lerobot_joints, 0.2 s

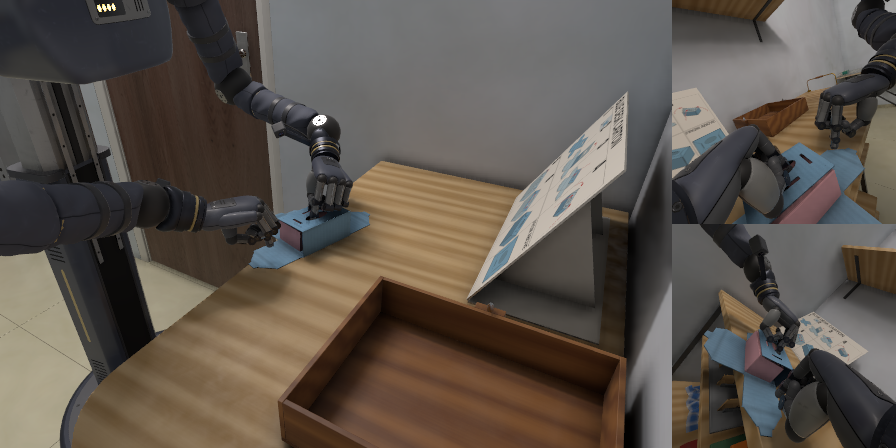R joints 44 37 -115 114 -48 -54 98, 347 -6 39, 40 28 -87, 62 61 49, 0, tips 21 44 80, 17 48 124, 7 44 74, -10 40 66, -22 39 60. L joints -4 29 -21 99 88 -45 -52, 402 83 49, -1 -56 -83, -62 65 -44, 0, tips 21 -44 80, 17 -48 124, 6 -43 74, -10 -40 66, -22 -39 60. Torso joints 782. Base. Camera 698 -604 478, -30 81 -51, 94 34 0
{"right_j1.pos": 43.8, "right_j2.pos": 37.4, "right_j3.pos": -115.3, "right_j4.pos": 114.1, "right_j5.pos": -48.3, "right_j6.pos": -53.8, "right_j7.pos": 98.2, "right_grip.pos": 0, "right_thumb_x.pos": 20.8, "right_thumb_y.pos": 44.3, "right_thumb_z.pos": 80.4, "right_index_x.pos": 17.2, "right_index_y.pos": 47.6, "right_index_z.pos": 124.4, "right_middle_x.pos": 6.5, "right_middle_y.pos": 44.0, "right_middle_z.pos": 74.1, "right_ring_x.pos": -9.7, "right_ring_y.pos": 40.5, "right_ring_z.pos": 65.8, "right_little_x.pos": -22.3, "right_little_y.pos": 38.9, "right_little_z.pos": 59.5, "left_j1.pos": -4.4, "left_j2.pos": 29.4, "left_j3.pos": -21.2, "left_j4.pos": 99.3, "left_j5.pos": 88.2, "left_j6.pos": -45.3, "left_j7.pos": -51.8, "left_grip.pos": 0, "left_thumb_x.pos": 21.5, "left_thumb_y.pos": -44.2, "left_thumb_z.pos": 80.2, "left_index_x.pos": 17.2, "left_index_y.pos": -47.6, "left_index_z.pos": 124.4, "left_middle_x.pos": 6.0, "left_middle_y.pos": -43.2, "left_middle_z.pos": 74.3, "left_ring_x.pos": -10.0, "left_ring_y.pos": -39.9, "left_ring_z.pos": 65.8, "left_little_x.pos": -22.0, "left_little_y.pos": -39.1, "left_little_z.pos": 59.8, "t1.pos": 781.6, "forward.pos": 0.0, "left.pos": 0.0, "turn_left.pos": 0.0}

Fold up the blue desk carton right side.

{"right_j1.pos": 39.8, "right_j2.pos": 33.3, "right_j3.pos": -119.5, "right_j4.pos": 112.0, "right_j5.pos": -58.9, "right_j6.pos": -63.7, "right_j7.pos": 89.0, "right_grip.pos": 0, "right_thumb_x.pos": 20.6, "right_thumb_y.pos": 43.6, "right_thumb_z.pos": 80.2, "right_index_x.pos": 17.4, "right_index_y.pos": 48.4, "right_index_z.pos": 125.0, "right_middle_x.pos": 6.5, "right_middle_y.pos": 44.1, "right_middle_z.pos": 74.1, "right_ring_x.pos": -9.8, "right_ring_y.pos": 40.1, "right_ring_z.pos": 66.2, "right_little_x.pos": -22.3, "right_little_y.pos": 39.0, "right_little_z.pos": 59.5, "left_j1.pos": -4.4, "left_j2.pos": 29.3, "left_j3.pos": -21.2, "left_j4.pos": 99.0, "left_j5.pos": 88.3, "left_j6.pos": -45.4, "left_j7.pos": -52.1, "left_grip.pos": 0, "left_thumb_x.pos": 21.1, "left_thumb_y.pos": -44.4, "left_thumb_z.pos": 80.5, "left_index_x.pos": 17.1, "left_index_y.pos": -47.8, "left_index_z.pos": 124.9, "left_middle_x.pos": 6.0, "left_middle_y.pos": -43.2, "left_middle_z.pos": 74.2, "left_ring_x.pos": -10.0, "left_ring_y.pos": -40.0, "left_ring_z.pos": 66.2, "left_little_x.pos": -22.0, "left_little_y.pos": -39.2, "left_little_z.pos": 59.8, "t1.pos": 781.1, "forward.pos": 0.0, "left.pos": 0.0, "turn_left.pos": 0.0}
